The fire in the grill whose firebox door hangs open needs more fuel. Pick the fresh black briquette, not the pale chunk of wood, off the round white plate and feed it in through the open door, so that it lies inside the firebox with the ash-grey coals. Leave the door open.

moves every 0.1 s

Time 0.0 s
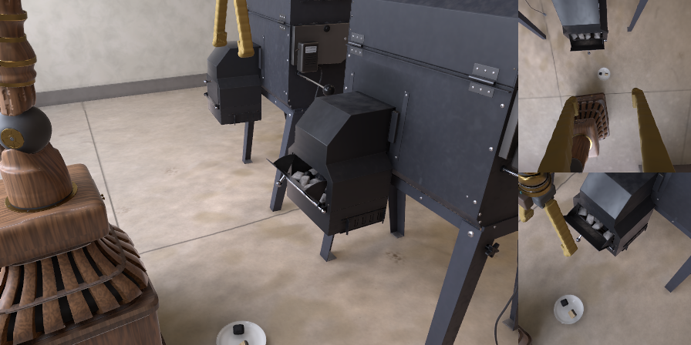C528 R482565537500600500549500413140

R500500500500500500460
R500505500500500500460
R500514501500500500460
R499527502
R499539503500499500460
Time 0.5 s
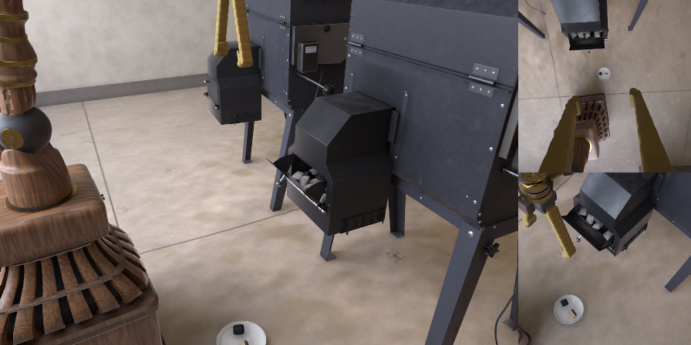C528 R482574538500600500549500413125

R499548503500498500460
R500553503500497500460
R500554503500496500460
R499553503500495500460
R499553504500494499468
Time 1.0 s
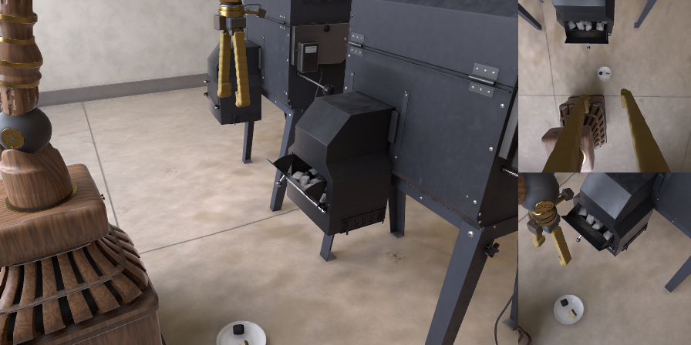C528 R482600539499600500554500416084

R500553504500494499500
R500554504500493500500
R499554503501492500500
R499553503501491499500
R499553503500491499500
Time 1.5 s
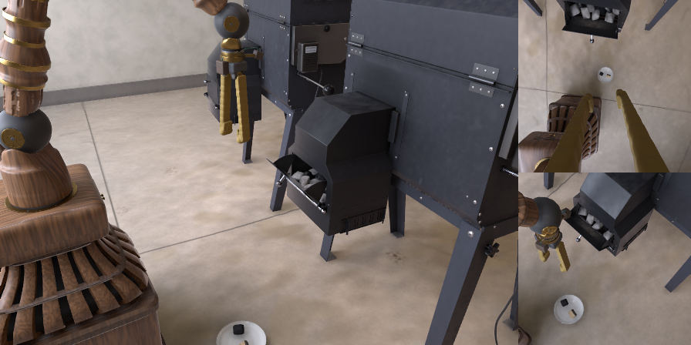C528 R481632541500600500567500426061

R499553504500491499500
R499553504500491500500
R500553503500490500500
R499554503500489499500
R500553503500489499500
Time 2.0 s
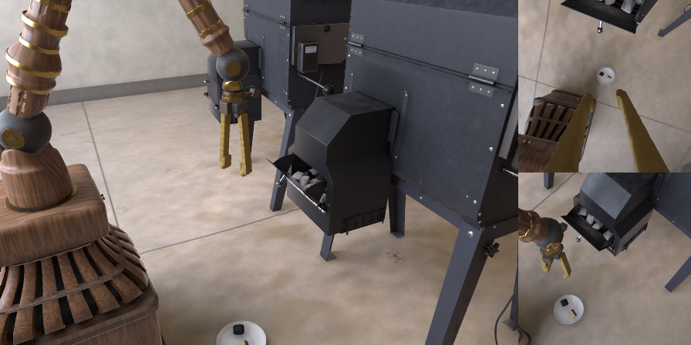C528 R481661543500600500580500440061

R500553504500489499500
R499554504500489500500
R499554503501489500500
R499554503501489499500
R499553503500489499500
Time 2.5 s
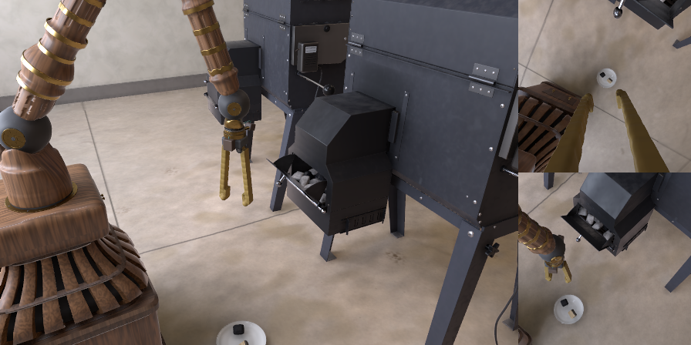C528 R481691545499600500590501457061

R500553504500489499500
R500553504500489499500
R499553503500490499500
R499553503500490499500
R500553504500490499500
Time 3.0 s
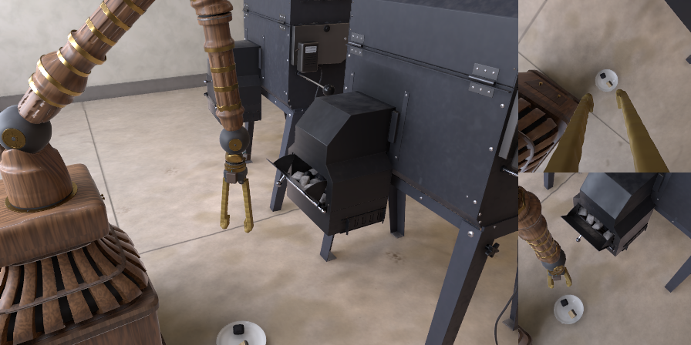C528 R481720547500600500597500476061

R500554504500490500500
R500554503500491500500
R499553503501491499500
R499553503501491499500
R500553503500492499500
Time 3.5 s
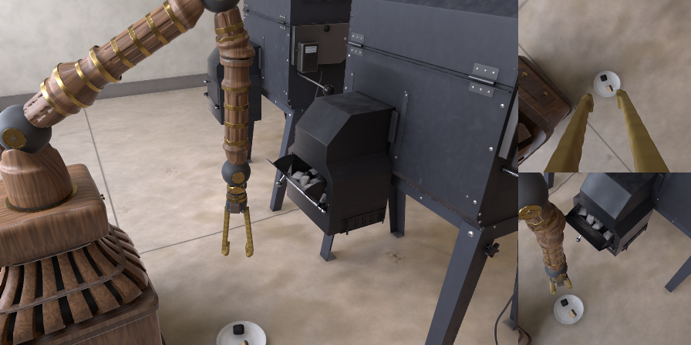C528 R481749549499600500600501493061

R500554503500493499500
R499554503500494499500
R499553504500494499500
R499553504500495499500
R500553503500496499500
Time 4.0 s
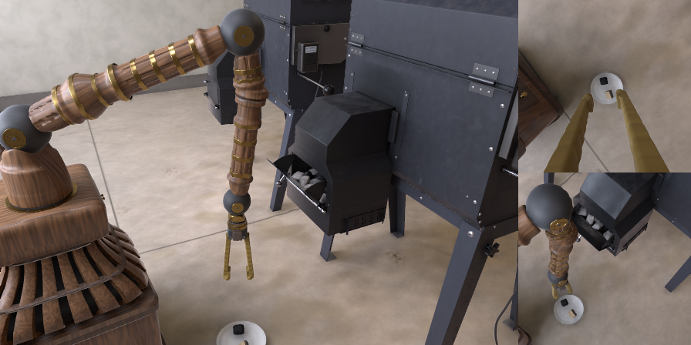C528 R480779550499600500600501504061

R499554502500496499500
R500554502
R500554503
R499553503500499499500
R499553502
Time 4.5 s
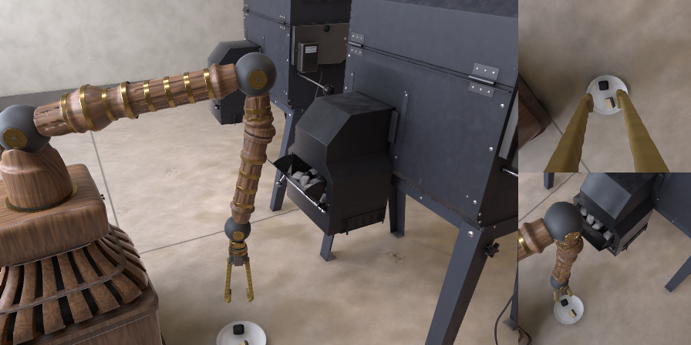C528 R480808552499600499600501508061

R500550501
R500546501
R500536501
R500525500
R501513500
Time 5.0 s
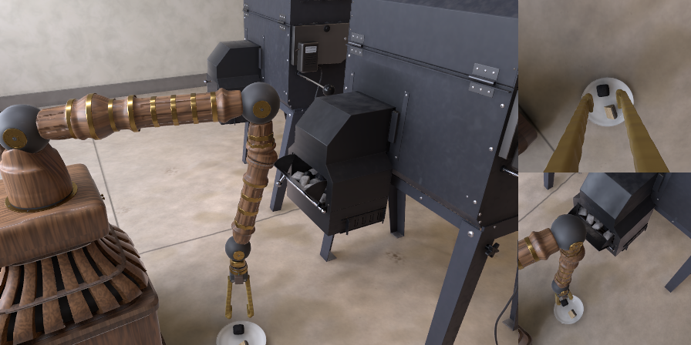C528 R480828552499600500600501508061

hold
R500500500
hold
hold
R500505500
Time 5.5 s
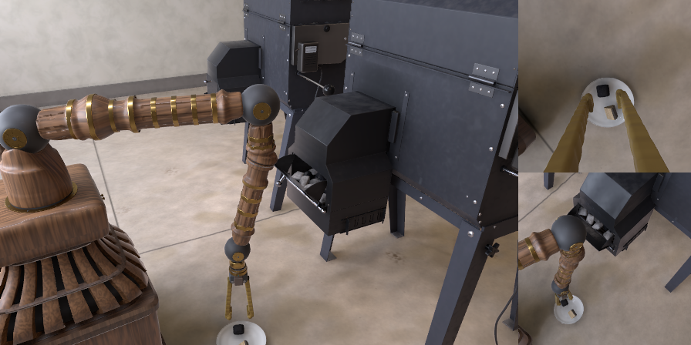C528 R480829552500600500600500508061

R500515499
R500526499
R500534499
R500534500
R500528500
